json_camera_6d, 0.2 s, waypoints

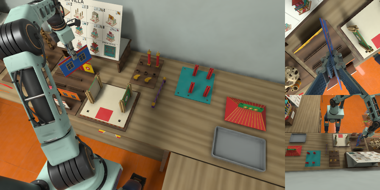R -355 -202 977, 3 52 85, 73 57 -38, 2. Base. Camera 1745, -3 -53 -85
{"arm": {"position": [-0.355, -0.202, 0.977], "rotation": [0.682, -0.634, 0.365, 0.731, 0.570, -0.375], "gripper": 0.002}, "base": [0.000, 0.000, 0.000]}

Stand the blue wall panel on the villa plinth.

{"arm": {"position": [-0.330, -0.198, 0.967], "rotation": [0.424, -0.774, 0.470, 0.905, 0.346, -0.246], "gripper": 0.000}, "base": [0.000, 0.000, 0.000]}
